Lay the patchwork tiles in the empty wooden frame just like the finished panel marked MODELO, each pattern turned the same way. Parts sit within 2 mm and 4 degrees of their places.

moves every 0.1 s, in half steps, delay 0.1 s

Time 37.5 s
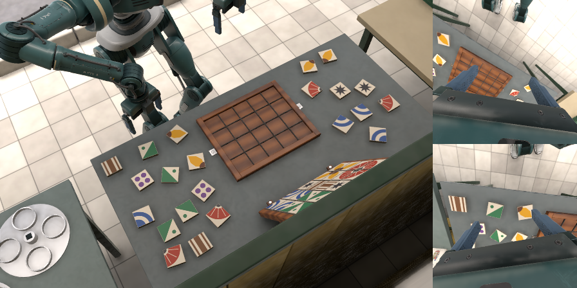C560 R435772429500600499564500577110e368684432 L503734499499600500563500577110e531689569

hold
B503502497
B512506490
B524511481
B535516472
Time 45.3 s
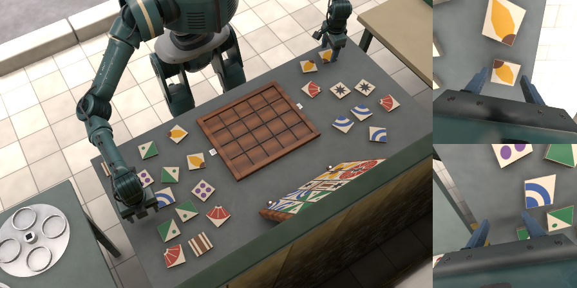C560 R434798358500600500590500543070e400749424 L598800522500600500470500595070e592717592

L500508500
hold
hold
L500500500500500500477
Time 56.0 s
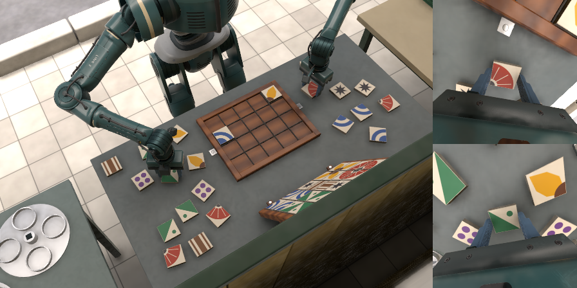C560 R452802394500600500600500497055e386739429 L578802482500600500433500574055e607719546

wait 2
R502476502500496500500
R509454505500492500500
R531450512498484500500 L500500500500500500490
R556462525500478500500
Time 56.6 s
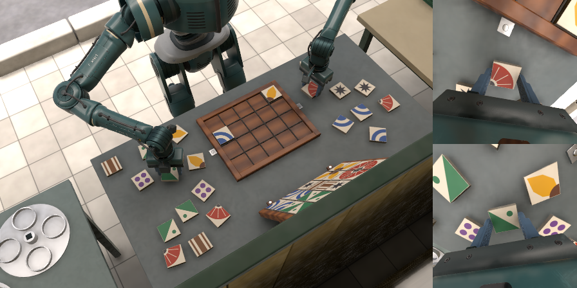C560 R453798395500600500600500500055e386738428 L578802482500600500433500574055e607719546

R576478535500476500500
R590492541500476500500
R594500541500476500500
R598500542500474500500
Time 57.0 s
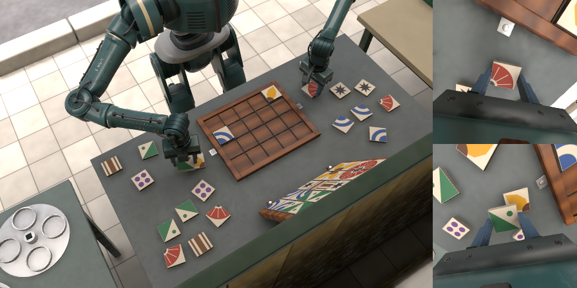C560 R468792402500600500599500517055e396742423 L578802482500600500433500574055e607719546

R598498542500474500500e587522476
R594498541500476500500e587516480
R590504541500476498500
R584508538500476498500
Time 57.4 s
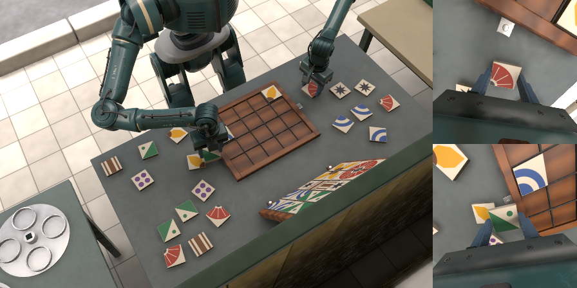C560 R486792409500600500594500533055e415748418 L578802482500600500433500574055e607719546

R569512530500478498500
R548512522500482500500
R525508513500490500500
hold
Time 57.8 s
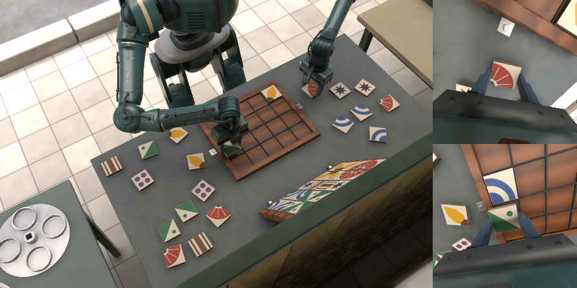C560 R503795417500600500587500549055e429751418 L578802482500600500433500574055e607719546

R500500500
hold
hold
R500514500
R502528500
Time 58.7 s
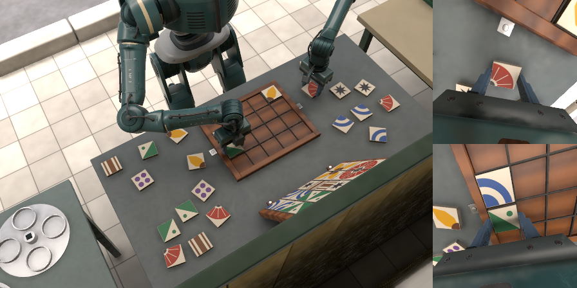C560 R505800418500600500586500551060e430753419 L578802482500600500433500574055e607719546

hold
hold
hold
R498480502500498500500 L498476498500502500500
R490464503500496500500 L493454491
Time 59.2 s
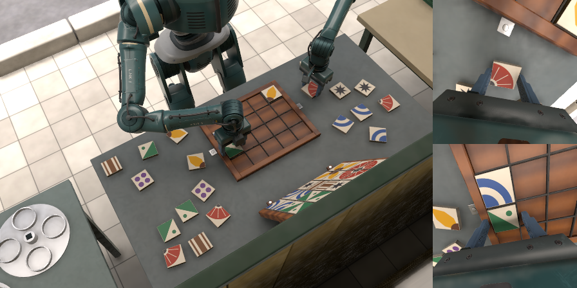C560 R505800418500600501586500551070e430753419 L578802482500600500433499574055e607719546

R469470508498492500500 L479452475500506498500
R446486518500488500500 L461462457500508500500
R427498524500486500500 L449478440500508500500e493490421
R416500527500486500500 L442490431500508500500e485494404
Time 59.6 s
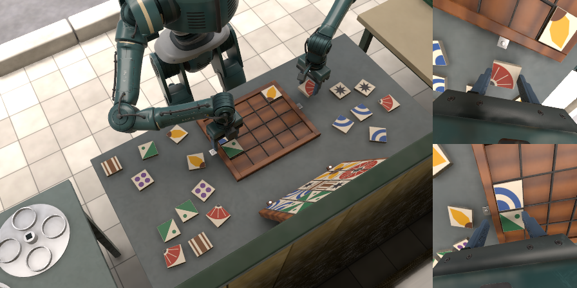C560 R496794420500600500583500556070e424751418 L572793475500600500437500577055e607717541

R410500530502486500500 L434498428500510500500e479498401
R412500530502486500500 L436500428498508500500
R412500530500486500500 L436500428498508500500
R412502530500486502500 L436500428500508500500
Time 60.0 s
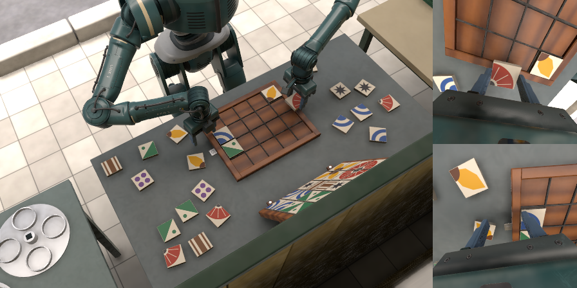C560 R480794426501600500577499564070e406748421 L560792462500600500441500581055e603716520

R414508528500486502500 L438502428500508500500
R420516527502488500500 L443508435498508500500
R437522521502490500500 L454512448498508502500
R454524517500490500500 L466512464500508502500
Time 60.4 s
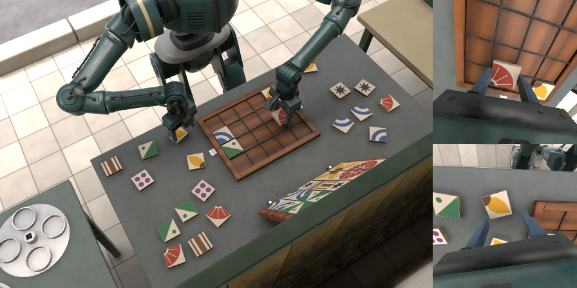C560 R462796432500600500570500571070e387740428 L547793447500600500446500584055e594718503

R477516509 L484508482500504500500
L495502493
hold
hold
hold
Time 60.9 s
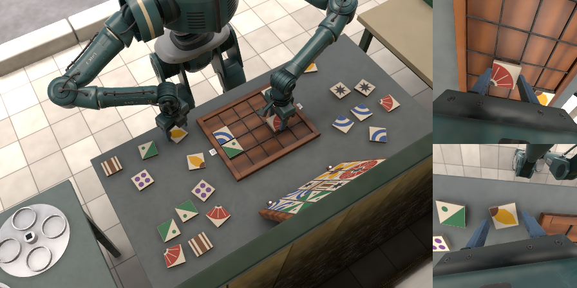C560 R456799434501600500567500574070e381736432 L543795442500600500449500586055e590720497

R498512500 L502516500
R498522500 L502530500
R500520500 L502526500
L500512498
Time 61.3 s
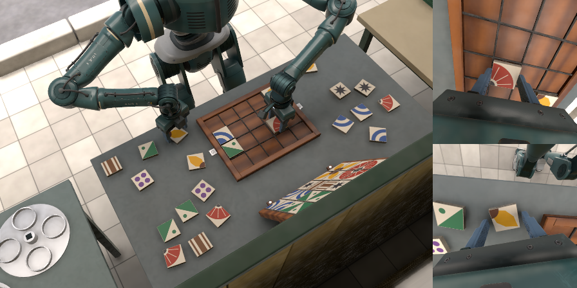C560 R455802434500600500567500574070e381737432 L543799442500600500449500586055e590722497

L500504500
hold
hold
R500500500500500500477 L500500500500498500515
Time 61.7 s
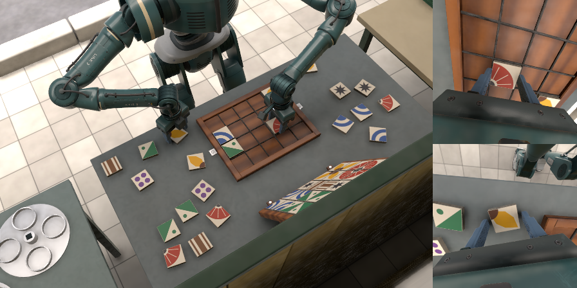C560 R456802434500600500567500574070e381738432 L543800442500600500449500586055e590723497

hold
L500500500500500500500
hold
hold
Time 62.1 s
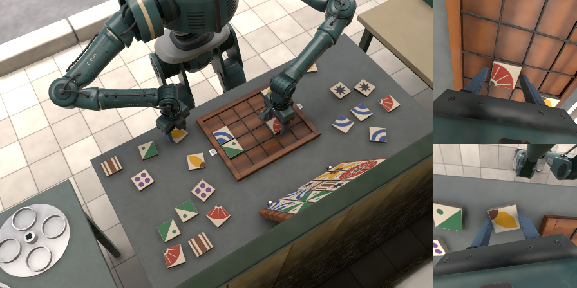C560 R456802434500600500567500574055e381738432 L543800442500600500448500585070e590723497

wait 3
R502476500 L502482502
R510454503500504500500 L507464505
R535450510500506500500e533508474 L524468515500498500500
R562460519500508500500 L543486527
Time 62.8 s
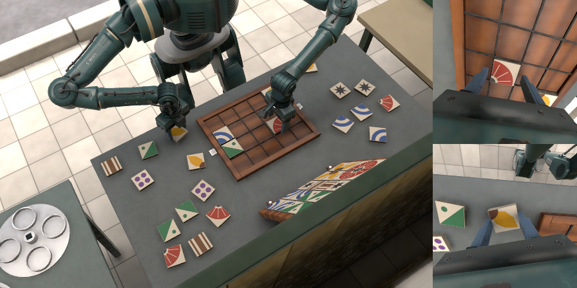C560 R456799434500600500567500574055e382737431 L543797442500600500448500586070e590721498

R588478526500508502500 L558498537500496500500e536486553
R603492530500510500500 L568500542
R609498533500510500500 L572500543500498500500
R607500533500508500500e630540473 L571500544500498500500
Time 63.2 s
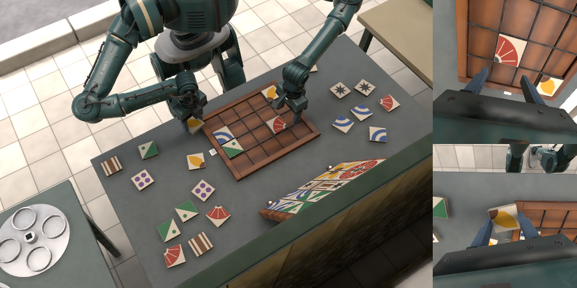C560 R474792439500600500572500569055e401747423 L555794450500600500446500584070e598718508

R609498533500508498500e630504469 L571500544
R607498533500508498500e624488476 L569500544502498500500
R607498533500508500500e620494494 L569500544502496500500
R609500535500510500500e617486499 L569500544
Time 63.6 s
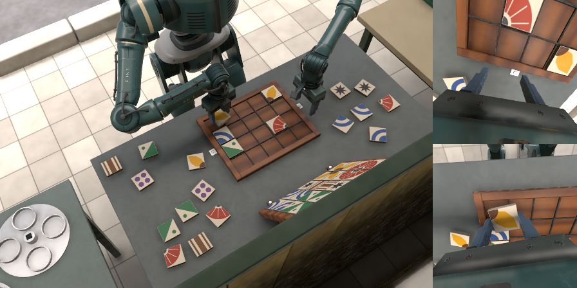C560 R494792445500600500576500565055e429750417 L568794458500600499445500584070e604717523

R609500535500510498500e614484509 L571500544
R607498533500508498500 L571500544500498500500
R607498533500508498500 L569500544500496498500
R609500533500510498500 L569502544
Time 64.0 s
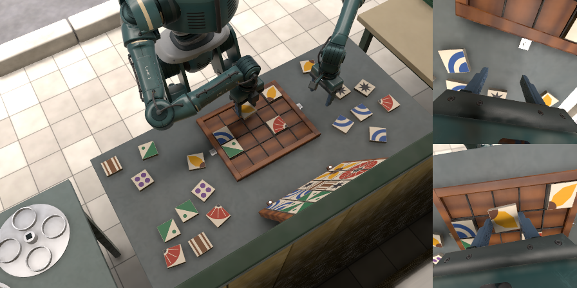C560 R517793452500600500581500559055e454748420 L583794467499600500444500583070e607717537

R605504530500510498500 L568508542500498500500
R596506527500508498500 L562516539500498500500e500500538
R576510523500506498500 L551522532502496500500e499500524
R554512516500506498500 L536522522
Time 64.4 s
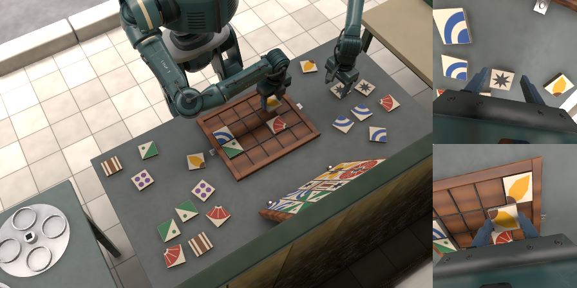C560 R539793459500600500584500554055e474747430 L598795476500600500442500582070e607717549

R527508507 L517514510
R510504503 L506506505
hold
R500500500
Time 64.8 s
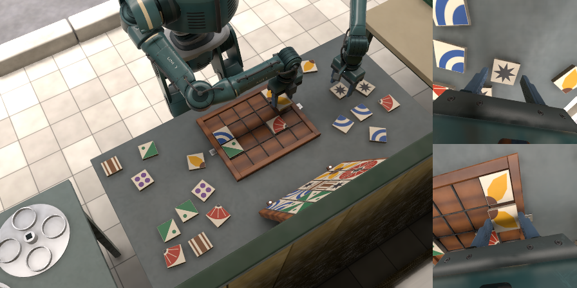C560 R549795462500600500586500551055e480747435 L604799480500600500441499581070e607717551

hold
hold
R498514498 L500510498
R498528496500502500500 L500520498
R498526496 L500518500
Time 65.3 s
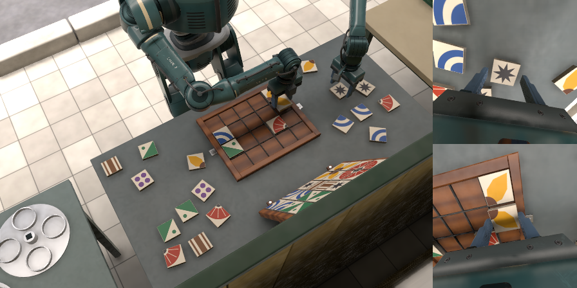C560 R549797462500600500586500551055e480747435 L604801480500600501441499581070e607718550

R500514498 L500508500
L500502500
hold
R500500500500500500515 L500500500500500500477
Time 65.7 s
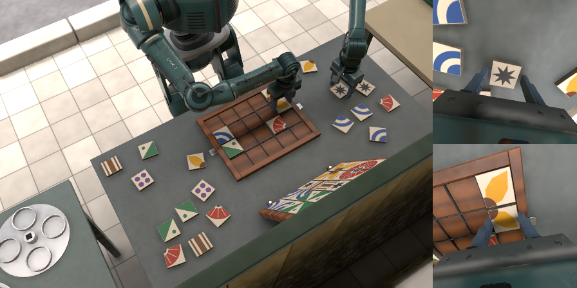C560 R549800462500600500587500550055e479749435 L604802480500600500441499581070e607718550

hold
L500500500
hold
hold
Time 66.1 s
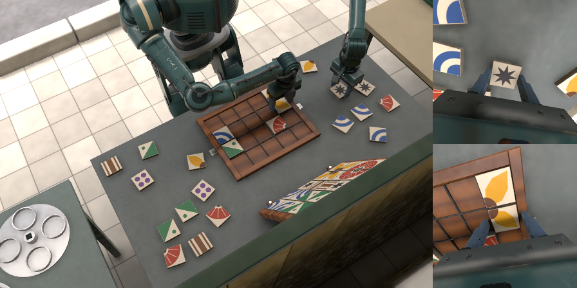C560 R549800462500600500587500550070e479749435 L604802480500600500441499581055e607718550

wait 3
R498480500 L498476500
R490464497 L490454497
R463470486500502500500e473490471 L471448493498502500500
R435486474500504500500e445500457 L451460490
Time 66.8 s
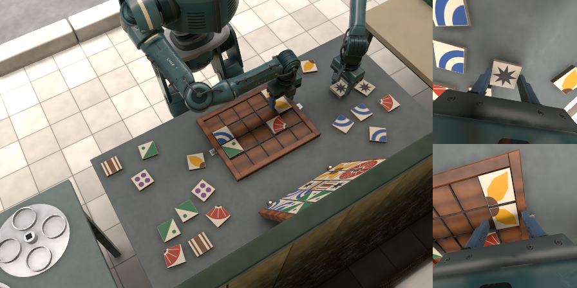C560 R548796461500600500587500550070e479748434 L603798480500600500441500581055e607717551

R411496466500504500500e421510451 L433478484500502500500
R398500462500504500500e407512451 L422492481
R390502459 L416500480500502500500
R392500459502504502500 L417500482500502500500
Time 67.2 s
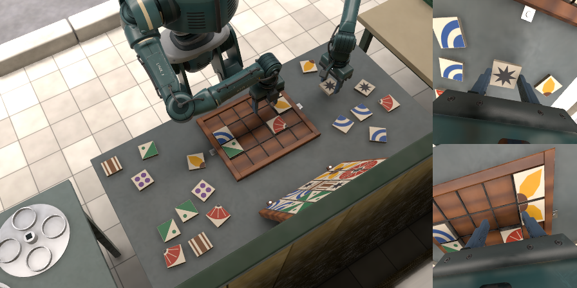C560 R534794456501600500588499548070e463749424 L592792478500600500442500582055e607716547

R390502459502504502500 L415500482e498496447
R390502459 L415500482500502500500
R392502459500502502500 L418500480500504500500
R394500460500504502500 L417500482
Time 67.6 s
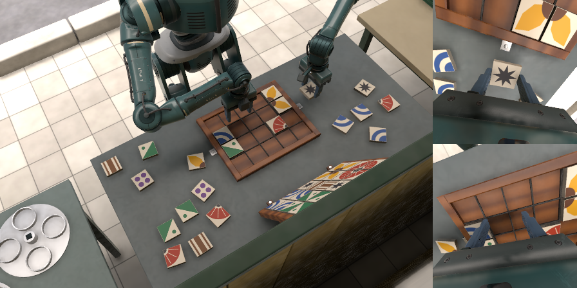C560 R508794446501600500589499546070e439749417 L572792473501600500443500582055e607716537

R390500459500504502500 L415500482500502502500
R390502459500504500500e372466511 L415500482500502502500
R394502462500504500500e375456520 L418498480
R394500462 L418498480500502500500
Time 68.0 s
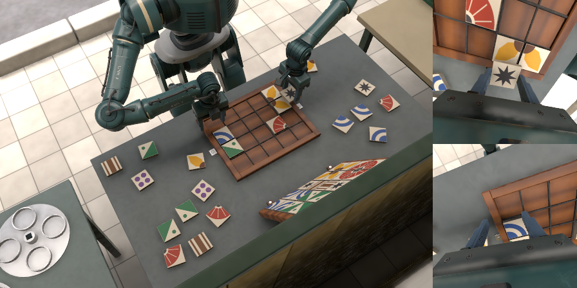C560 R484794437501600500590499543070e412745417 L554792470500600500445500583055e604717523

R394500460502504502500 L417500482500504500500
R392502459 L415500482
R390502461500504500500 L415500482e458506429
R392502459 L419500483500502500500e455504432
